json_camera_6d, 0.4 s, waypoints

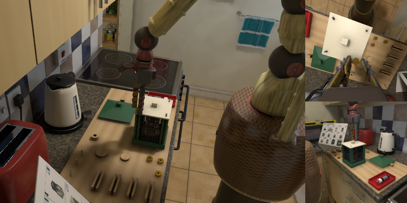R -53 19 1130, -12 83 54, 20 55 -81, 35. Camera 1738, 11 -84 -54
{"arm": {"position": [-0.053, 0.019, 1.130], "rotation": [0.972, -0.016, 0.233, 0.203, 0.551, -0.809], "gripper": 0.035}}

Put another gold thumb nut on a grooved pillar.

{"arm": {"position": [-0.052, 0.016, 1.128], "rotation": [0.965, -0.035, 0.259, 0.235, 0.550, -0.801], "gripper": 0.036}}
